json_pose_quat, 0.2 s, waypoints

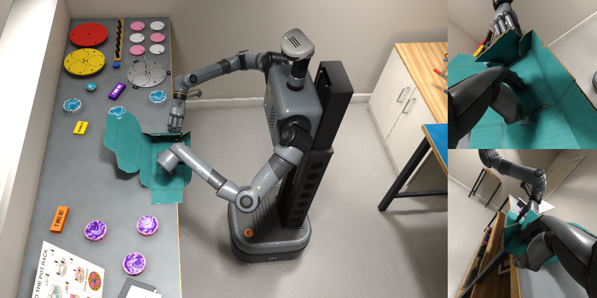R 511 -132 898, 12 41 -91, 23 88 42, 35, tips 17 21 123, 26 72 124, 6 73 123, -15 79 121. L 565 70 869, 2 0 -100, -14 99 0, 61, tips 17 -8 124, 27 -85 125, 6 -85 124, -16 -86 121. Base. Camera 523 1170 2408, -11 -61 -79, -99 11 5
{"right": {"position": [0.511, -0.132, 0.898], "rotation": [0.031, 0.128, 0.968, 0.214], "gripper": 0.035, "thumb": [0.017, 0.021, 0.123], "index": [0.026, 0.072, 0.124], "middle": [0.006, 0.073, 0.123], "ring": [-0.015, 0.079, 0.121]}, "left": {"position": [0.565, 0.070, 0.869], "rotation": [0.009, -0.070, 0.998, 0.000], "gripper": 0.061, "thumb": [0.017, -0.008, 0.124], "index": [0.027, -0.085, 0.125], "middle": [0.006, -0.085, 0.124], "ring": [-0.016, -0.086, 0.121]}, "base": [0.000, 0.000, 0.000]}

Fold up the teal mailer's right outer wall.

{"right": {"position": [0.515, -0.116, 0.894], "rotation": [0.021, 0.111, 0.977, 0.181], "gripper": 0.050, "thumb": [0.016, 0.015, 0.123], "index": [0.027, 0.079, 0.125], "middle": [0.006, 0.083, 0.125], "ring": [-0.016, 0.079, 0.121]}, "left": {"position": [0.564, 0.073, 0.852], "rotation": [0.003, -0.066, 0.998, 0.000], "gripper": 0.064, "thumb": [0.016, -0.006, 0.124], "index": [0.027, -0.086, 0.125], "middle": [0.006, -0.087, 0.124]}}
